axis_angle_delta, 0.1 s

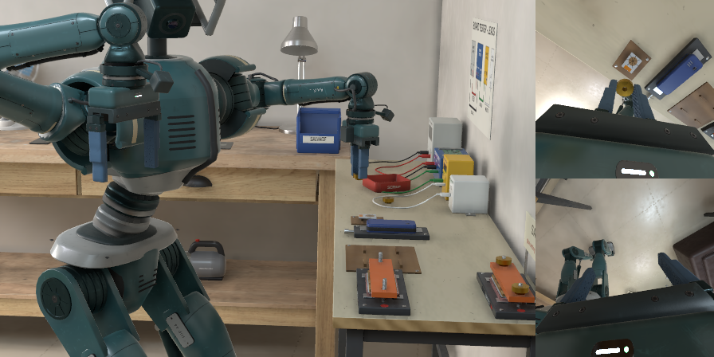R 262 -392 1096, 0 0 -100, 0 -100 0, 110. L 238 519 921, 0 1 -100, 77 -64 0, 28. Base. Camera 1087 -1417 1362, -48 85 -21, 87 50 1

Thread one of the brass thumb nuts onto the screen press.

right position: 0.0 0.0 0.0
left position: 3.2 -5.6 0.0; rotation: -0.08 0.00 1.00 7.5; gripper: 2.0
base: 0.0 0.0 0.0
